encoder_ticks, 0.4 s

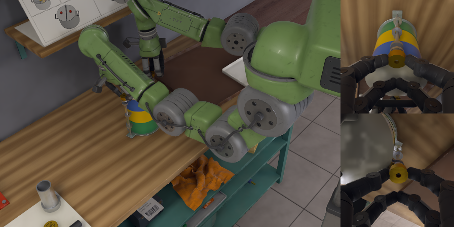R joints -13 28 65 13 122 143 -160, 600 -83 187, -7 -4 -100, 44 -90 0, 18, tips 18 -15 145, 18 19 146, -18 5 145, -18 -5 145. L joints -6 31 39 48 139 152 -50, 622 53 195, -1 -35 -94, 100 -4 0, 17, tips 19 16 145, 18 -18 146, -18 -5 145, -18 4 145. Torso joints 742. Base. Camera -103 784 997, 45 -59 -67, -83 -56 -6
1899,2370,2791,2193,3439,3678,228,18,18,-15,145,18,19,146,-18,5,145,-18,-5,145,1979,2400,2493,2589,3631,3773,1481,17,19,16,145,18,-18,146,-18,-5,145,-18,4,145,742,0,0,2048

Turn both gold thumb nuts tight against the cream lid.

1899,2369,2791,2192,3439,3679,228,4,18,4,136,18,-13,130,-18,-24,127,-18,24,127,1981,2408,2502,2563,3624,3783,1437,3,18,-15,127,18,26,116,-18,35,112,-18,-37,112,742,0,0,2048
